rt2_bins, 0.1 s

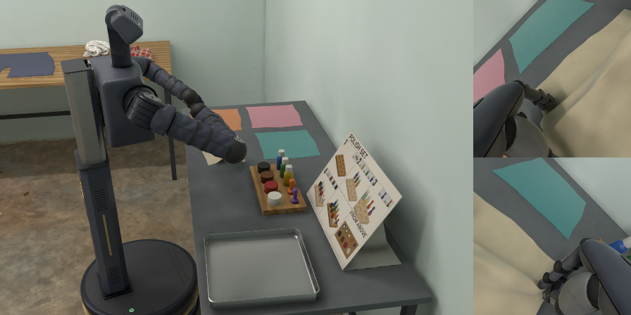R 428 -25 54, 0 -1 -100, 99 -16 0, 0, tips 13 39 123, 24 46 124, 5 53 123, -10 43 56, -22 42 51. L 455 173 18, 1 0 -100, -93 36 -1, 87, tips 15 6 125, 23 -98 127, 6 -95 126, -10 -40 66, -21 -39 59. Base. Camera -227 -1709 1070, 33 80 -50, 92 -39 -1

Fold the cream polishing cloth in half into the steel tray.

0 128 128 128 128 128 128 255 128 128 128 128 128 128 128 128 128 128 128 128 128 128 128 128 128 128 128 128 128 35 128 128 128 128 130 128 128 129 128 128 128 128 128 128 128 128 128 128
